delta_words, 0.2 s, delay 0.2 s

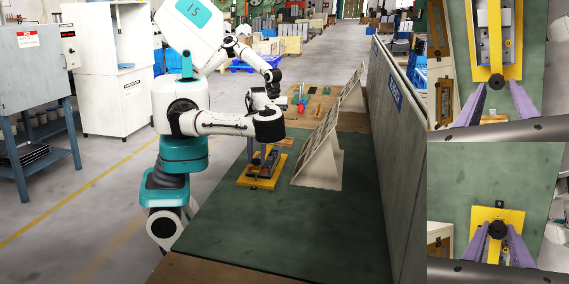R 149 564 1239, 0 100 0, -93 0 37, 36. L 245 545 1504, 0 100 0, -97 0 25, 48. Base. Camera 668, -1 36 93, 100 3 0

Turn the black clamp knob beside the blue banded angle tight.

R right 0 close 36 L right 1 near 3 ccw 3 B500500500
